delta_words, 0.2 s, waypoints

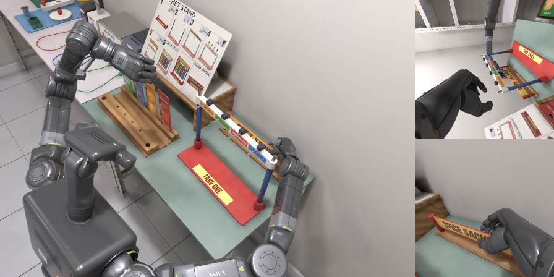R 278 905 757, -46 71 54, 68 -11 73, 19, tips 15 29 125, 21 63 125, 4 64 125, -13 63 122, -28 66 109. L -137 613 786, 65 58 49, -61 1 79, 13, tips 15 -27 125, 15 -66 126, 6 -43 74, -10 -40 66, -21 -39 60. Base. Camera 1003, 4 75 66, 100 -5 0

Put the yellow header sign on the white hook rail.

R down 4 close 8t500504500i500495500m500495500r500494500l500495500 L left 1 away 1 tipaway 0 close 1t500500500i500500500m500499500l500500500 B500500500
